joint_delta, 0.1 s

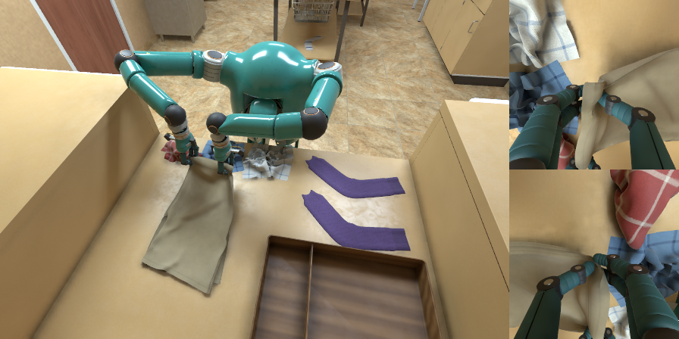R joints 108 81 -94 125 99 -73 -114, 387 -235 86, 0 0 -100, -100 1 0, 0, tips 0 -7 143, 12 7 145, -12 9 145. L joints 111 26 -82 94 -83 82 91, 395 -79 86, 0 0 -100, 100 0 0, 4, tips 0 12 143, 12 -9 144, -12 -9 145. Torso joints 459. Base. Camera 990 252 878, -60 -22 -77, -28 96 -5

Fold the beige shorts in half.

R518513517504520479491500t500516491i500487494m500485493 L518508513506513514504496t500483491i500513495m500513494 B500500500
